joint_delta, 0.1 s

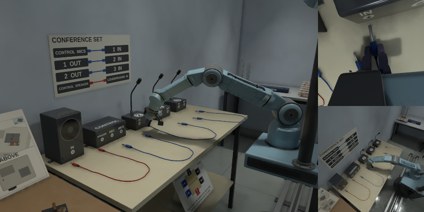R joints -28 60 -15 65 -4 37 10, 758 237 49, 43 0 -90, -1 -100 0, 14. Torso joints 468. Base. Camera -126 1347 568, 56 -78 -27, -81 -58 0

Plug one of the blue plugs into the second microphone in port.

R508516501462495523492487
